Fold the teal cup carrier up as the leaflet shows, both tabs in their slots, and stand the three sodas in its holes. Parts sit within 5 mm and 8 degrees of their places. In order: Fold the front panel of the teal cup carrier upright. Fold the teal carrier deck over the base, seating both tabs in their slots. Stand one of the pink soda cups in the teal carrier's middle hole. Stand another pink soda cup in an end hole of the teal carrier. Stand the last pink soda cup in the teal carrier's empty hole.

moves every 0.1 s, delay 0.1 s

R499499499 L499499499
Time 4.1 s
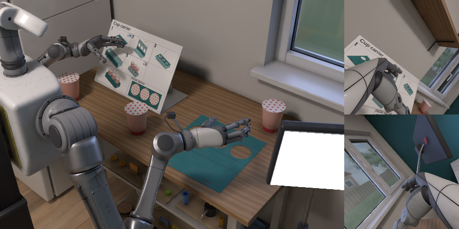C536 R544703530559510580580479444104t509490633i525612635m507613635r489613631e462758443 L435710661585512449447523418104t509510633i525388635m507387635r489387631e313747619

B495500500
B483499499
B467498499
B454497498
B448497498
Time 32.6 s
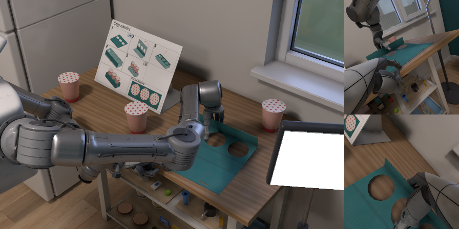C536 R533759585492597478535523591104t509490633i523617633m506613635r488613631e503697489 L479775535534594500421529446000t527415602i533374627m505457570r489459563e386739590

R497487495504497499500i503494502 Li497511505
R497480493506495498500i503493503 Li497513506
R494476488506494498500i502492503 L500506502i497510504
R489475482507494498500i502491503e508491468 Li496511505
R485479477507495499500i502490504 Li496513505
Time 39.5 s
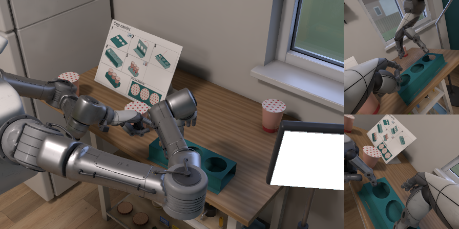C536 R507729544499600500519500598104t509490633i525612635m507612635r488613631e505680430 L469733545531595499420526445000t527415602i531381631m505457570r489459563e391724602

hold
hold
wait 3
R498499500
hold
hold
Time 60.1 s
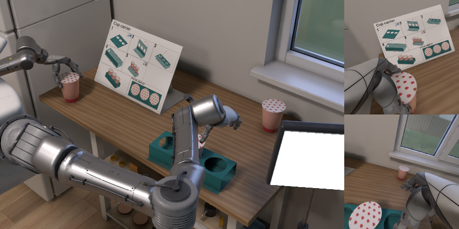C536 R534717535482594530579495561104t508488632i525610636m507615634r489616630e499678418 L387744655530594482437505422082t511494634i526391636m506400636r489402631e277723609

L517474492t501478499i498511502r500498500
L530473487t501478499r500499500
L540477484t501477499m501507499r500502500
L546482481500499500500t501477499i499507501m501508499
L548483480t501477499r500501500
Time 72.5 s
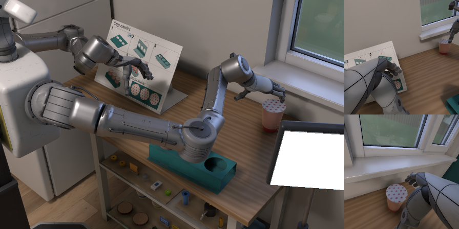C536 R581726597501592538600499498104t506468620i525634620m507634620r489635616e515695495 L467718607531594484443505418104t508513632i525386634m507385634r489385630e392699665

R536506519497518497500
R529505516497515497500
R521503512498511497500
R510500506499506497500
R502499501
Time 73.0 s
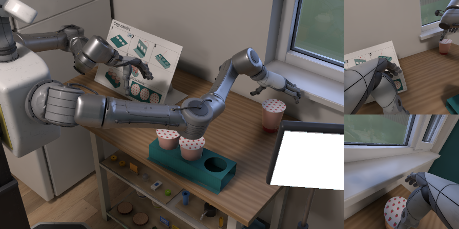C536 R597730605512594532596497473104t507469620i525634620m507634620r489635616e514695521 L467718607530594484443505418104t508513632i525386634m507385634r489385630e392699665

hold
hold
hold
hold
R498498501
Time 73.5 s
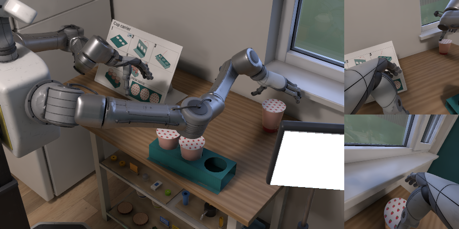C536 R597730605514594532596495472104t507469620i525634620m507634620r489635616e513696523 L467718607530594484443505418104t508513632i525386634m507385634r489385630e392699665

R497497501
hold
R498498500
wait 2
R498509501t500501504i500496503m500497503r500496503
R499520502t500504505i500495504m500495504r500495504
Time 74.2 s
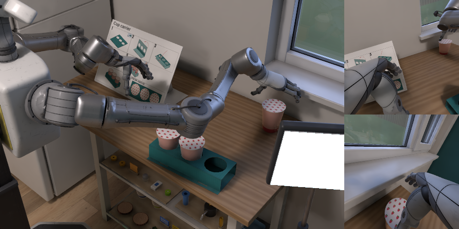C536 R597730605514594532596495472104t507469620i525634620m507634620r489635616e513696523 L467718607530594484443505418104t508513632i525386634m507385634r489385630e392699665

R499524501t500505504i500495504m500495504r500495504
R499522500t501505502i500495504m500495504r500495504e497507506
R497521500i500495504m500495504r500495504
R498518499500500500500t500501501i500495504m500495504r500495504
R498511499t500501500i500494504m500494504r500495504
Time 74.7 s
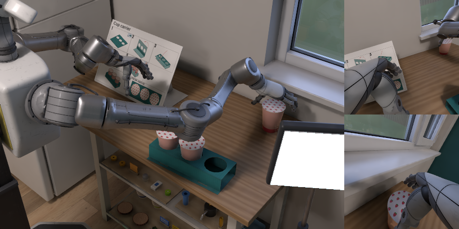C536 R597742606514594532596495472104t507475626i525626626m507627627r489627623e512700524 L467718607530594484443505418104t508513632i525386634m507385634r489385630e392699665

Rt500503500i500494504m500494504r500494504
Rt501504501i500494504m500494503r500494503
Rt501505501i500494503m500494503r500494503
Rt500504502i500492504m500495503r500495503
Rt500505503i500493503m500495503r500495503
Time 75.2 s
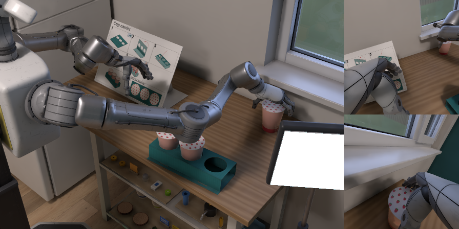C536 R597745606514594532596495472104t508480627i524617633m507618633r489618629e511702525 L467718607531594484443505418104t508513632i525386634m507385634r489385630e392699665

Rt500505503m500495502r500495502
Rt501505503i500496501m500495501r500494501
Rt501505503i500501500m500495500r500495500
Rt501505503m500496500r500496500
Rt501506502m500495500r500496500
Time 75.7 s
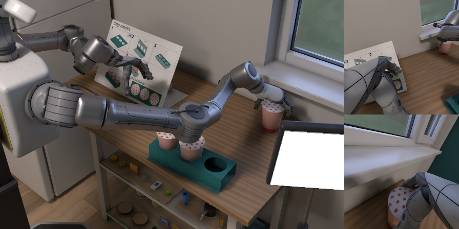C536 R597745606514594532596495472104t508488632i525611635m506609635r489609631e511702525 L467718607530594484443505418104t508513632i525386634m507385634r489385630e392699665

Rt501505501m500495500r500495500
Rt501505501i500501500m500495500r500495500
Rt501505500m500495500r500495500
Rt501505500m500495500r500495500
Rt501504500m500495500r500495500
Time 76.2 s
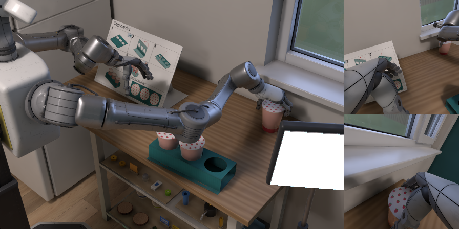C536 R597745606514594532596495472095t510496634i525613635m506602635r489602631e511702525 L467718607530594484443505418104t508513632i525386634m507385634r489385630e392699665

Rt501504500m500501500r500495500
Rt501505500m500501500r500495500
Rt500504501i500497501m500498500r500503500
Rt500511501i500492502m500495500
Rt500519500i500488503m500493499r500502500
Rt500520500i499489503m500492500r500499500
Rt500520499i499489502m500489499r500497500
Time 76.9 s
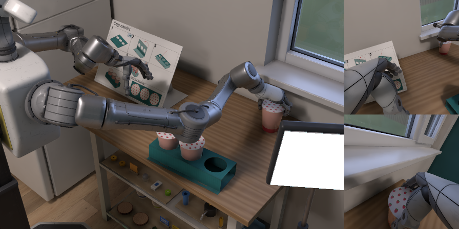C536 R597745606514594532596495472083t511505634i525608636m506600635r489600631e511702525 L467718607531594484443505418104t508513632i525386634m507385634r489385630e392699665

Rt499518499i499486502
Rt499519499r500497500
Rt500521500i498488502m500492499r500497500
R498495500t500522500r500499500
R498488500t500522500r500501500
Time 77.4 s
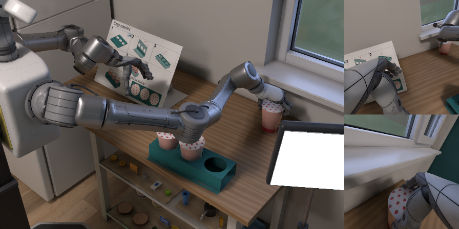C536 R597745606514594531596494472082t511504634i526608636m507597636r489596631e511702524 L467718606530594484443505418104t508513632i525386634m507385634r489385630e392699665

R493480495500498501500t500522500i499490502
R485472485500495500500t500522500i499494501r500499500
R476471473500491500500t500522499i499498500r500496500
R469472464500488500500t499522499e506492441
R464476461500486501500t499522499r500497500e502490436
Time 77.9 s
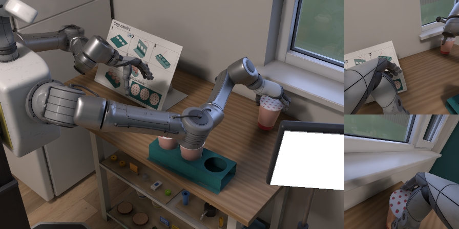C536 R592736600512594532598494479079t511504634i525602638m506598636r489598631e513700512 L467718607530594484443505418104t508513632i525386634m507385634r489385630e392699665

R463479460500485501500t499522499m501491499e498488437
R463482461499485501500t499522499e494484440
R463484460499485501500t499522499e491479441
R463487459500485501500t499522499e487476442
R462490458500485501500t499522499e483472443
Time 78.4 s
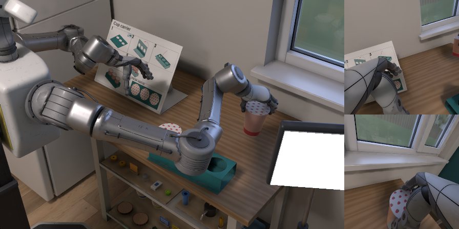C536 R573727579504594534600494505079t511505634i525602638m506598636r489597631e512693478 L467718607530594484443505418104t508513632i525386634m507385634r489385630e392699665

R462492458500485501500t498522499i499498500e479466445
R462495458499485501500t498522499e476460449
R462496458499484501500t498522499e472450452
R462497458500484501500t498522499e469439461
R462496459500485500500t498522499e467426472
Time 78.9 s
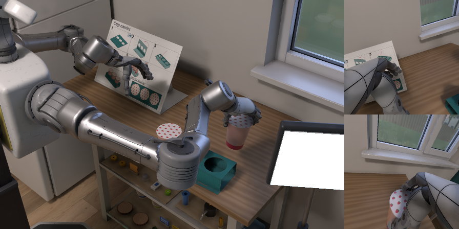C536 R554725557495594534595494531079t511505634i525603638m507598636r489597631e499673448 L467718606530594484443505418104t508513632i525386634m507385634r489385630e392699665

R463496460500486500500t498522499i500499500
R466496465500487501500t498522499r501497500
R470498472499489502500t498521499
R479498480499493502500t497521499i499499500
R490498488t497521499
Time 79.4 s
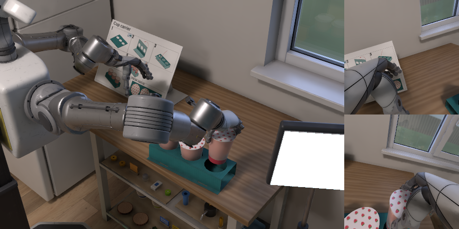C536 R536725539487594532585494552079t511505634i525603638m507598636r489597631e484635442 L466718607531594484443505418104t508513632i525386634m507385634r489385630e391699665

R496498494t497522499
Rt497522499
Rt497522499
Rt497521499
Rt497521499i499500500
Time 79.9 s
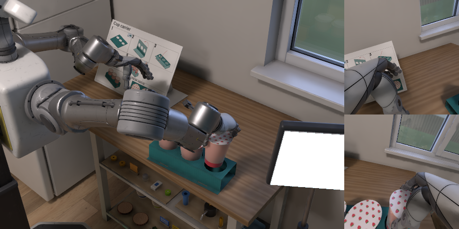C536 R534725536485594531584495554079t511505634i525603637m507598636r489597631e482633442 L467718606530594484443505418104t508513632i525386634m507385634r489385630e391699665

R497497497t497522499
Rt497521499
Rt497521499r500496500
Rt496521499i500499500
Rt496521499
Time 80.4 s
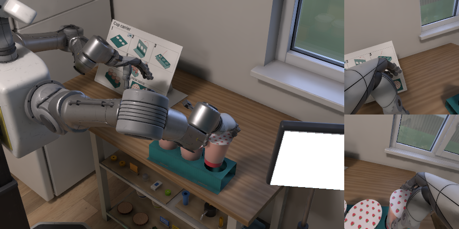C536 R534725536485594531584495554079t511505634i525604637m507599636r489598631e482632441 L467718606530594484443505418104t508513632i525386634m507385634r489385630e391699665

R498498498500500499500t496521499
R497500498500500496500t496521499
R496503500500500493500t496521499
R495509501501500492500t496521499
R495515501501500493500t496521499
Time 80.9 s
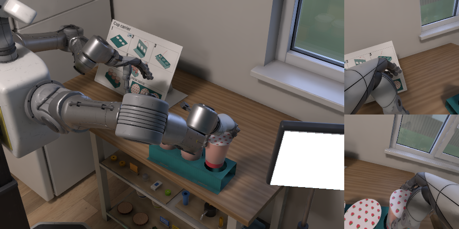C536 R534726536490594531583491554079t511505634i525603637m507599636r489598631e482635440 L467718606530594484443505418104t508513632i525386634m507385634r489385630e391699665

R496520501t496521499
R497522500t496521499
R498520499t496521499i499499500
R498517498t495521499
R498514499t495521499m500490500
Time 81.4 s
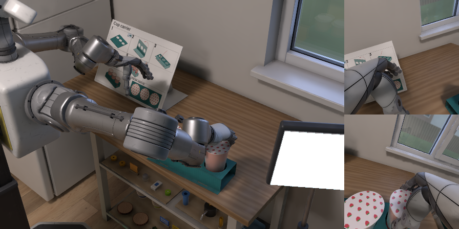C536 R533737536496595532583485554079t511505634i525603637m507599636r489598631e486644439 L467718607530594484443505418104t508513632i525386634m507385634r489385630e391699665

R498511499t495521499
R498507499t495521499
R498504499t495521499
Rt495521499r501496501
Rt495521499
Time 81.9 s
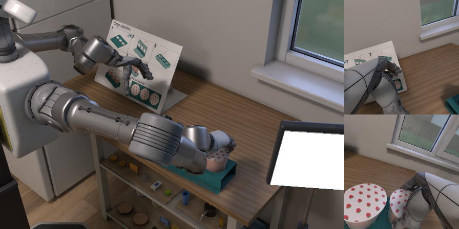C536 R533743536496595532583485554079t511505634i525603637m506599636r489598631e489648440 L467718606530594484443505418104t508513632i525386634m507385634r489385630e391699665

R499499499t495521499r501495500
Rt495521499r501496500
R499500499t496516499m500493499r500498500
Rt498505500i499500500m500498500r500499500
Rt500499500i500501500m500501500r500501500
hold
Ri500502499m500501500r500501500
Rt500499500i500502499m500501500r500501500
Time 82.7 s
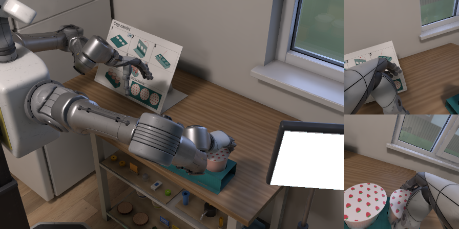C536 R533743536496595532583485554083t511503634i525604637m507600636r489599632e489649440 L467718607530594484443505418104t508513632i525386634m507385634r489385630e391699665

Rt500498500i500504498m500503500r500503500
Rt499491500i500512495m500509500r500509500
Rt498485498i500521489m500512499r500511500
Ri499520487m500511498r500512498
Ri500512492
Rt500499499i500503499
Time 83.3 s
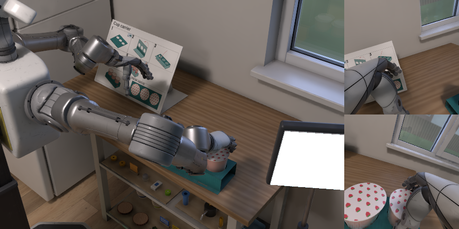C536 R533743536496595532583485554104t509489632i525621629m507612635r489611631e489649440 L467718606530594484443505418104t508513632i525386634m507385634r489385630e391699665

Ri500498503
Ri500496503
Ri500496502
Ri500497502
Ri500497502
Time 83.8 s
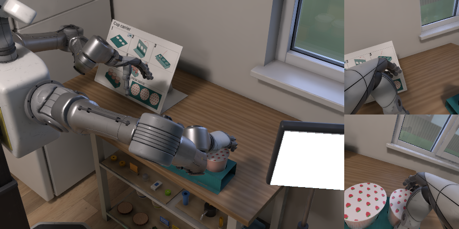C536 R533743536496595532583485554104t509488631i524622629m507615634r489615630e489649440 L467718606530594484443505418104t508513632i525386634m507385634r489385630e391699665

hold
Ri500497502
R499499501
R500499501i500497502
Ri500497502
hold
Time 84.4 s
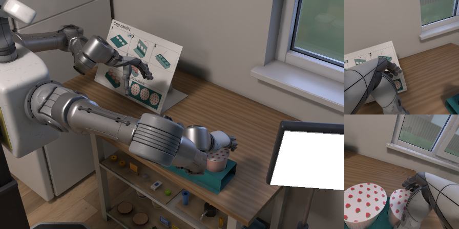C536 R533743536495595532583486554104t509488631i524618632m507615634r489615630e489649440 L467718606530594484443505418104t508513632i525386634m507385634r489385630e391699665

hold
hold
R498491500
R498482499
R498471498
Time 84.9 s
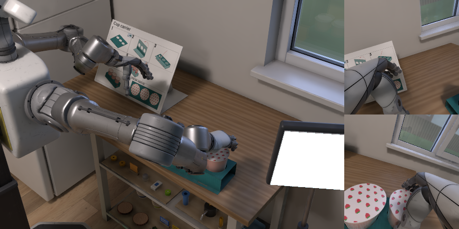C536 R533741536496595532583486554104t509488631i524615634m507615634r489615630e488646440 L467718606530594484443505418104t508513632i525386634m507385634r489385630e391699665

R496465496
R493465487
R489469478
R486473470r499500500
R484477466
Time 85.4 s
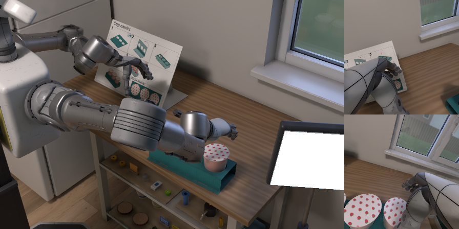C536 R531726531496595532583485554104t509488631i524615634m507615634r489615630e478635436 L467718607530594484443505418104t508513632i525386634m507385634r489385630e391699665

R484478465
R484480466
R486484472
R490488480
R494493490
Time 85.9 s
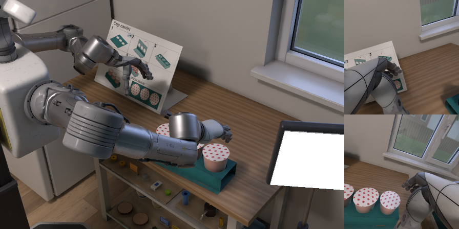C536 R524715514496595532583485554104t509488631i524615634m507615634r488615630e456630426 L466718606531594484443505418104t508513632i525386634m507385634r489385630e391699665

hold
hold
hold
hold
hold
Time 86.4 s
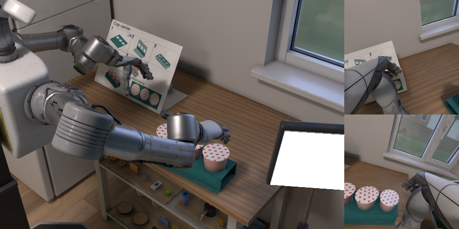C536 R523714512496595532583485554104t509488631i524615634m507615634r488615630e453630424 L467718607530594484443505418104t508513632i525386634m507385634r489385630e391699665

hold
hold
hold
hold
hold
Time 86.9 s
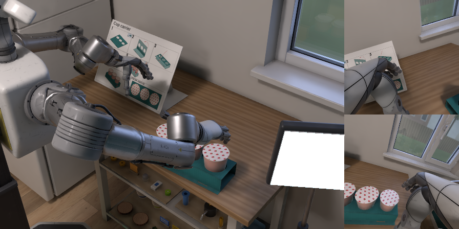C536 R522714512496595532583485554104t509488631i524615634m507615634r488615630e453630424 L467718606530594484443505418104t508513632i525386634m507385634r489385630e391699665

hold
hold
hold
hold
hold
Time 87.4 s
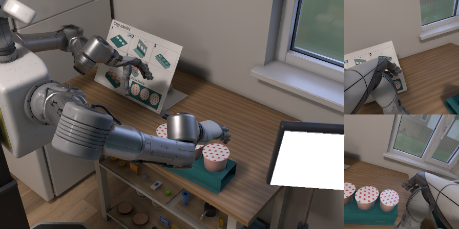C536 R522714512496595532583485554104t509488631i524615634m507615634r488615630e453630424 L467718606530594484443505418104t508513632i525386634m507385634r489385630e391699665

done
